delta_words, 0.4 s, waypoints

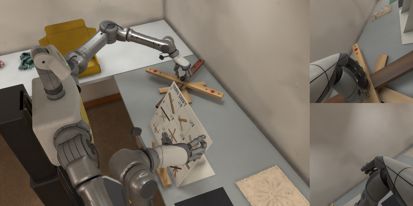R 50 669 545, 26 43 87, 96 0 -29, 104, tips 9 -10 133, 25 112 135, 7 113 135, -11 113 131. L 108 1035 1312, -1 100 1, -87 -2 49, 37, tips 14 -24 134, 26 -78 136, 6 -76 136, -11 -45 65. Base. Camera 1125, -4 69 73, 100 6 0

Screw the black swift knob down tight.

R right 2 down 1 near 1 tipaway 0 L near 2 ccw 31 tipright 1t500500501i499500500m501499500r500501506 B500500500
